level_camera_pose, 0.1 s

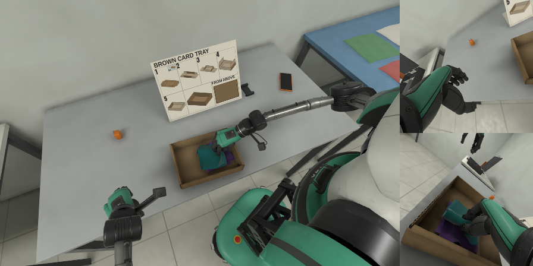R 58 756 353, -25 96 -7, -93 -26 -27, 0, tips 16 38 125, 24 51 126, 4 52 126, -13 47 122, -28 49 109. L -234 620 110, 1 100 0, 69 -1 -73, 60, tips 15 -9 124, 21 -84 125, 4 -84 125, -13 -85 122, -28 -87 109. Base. Camera 1601, -3 86 51, 100 4 0
R514689338475596493407474473000t500500500i500500500m500500500r500500500l500500500 L442655277501600500569499427060t500500500i500500500m500500500r500500500l500500500 B500500500

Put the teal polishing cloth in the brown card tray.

R515689338478597494407477473006t499494498i497509499m500511499r499516501l499517501 Li500499500r500499500
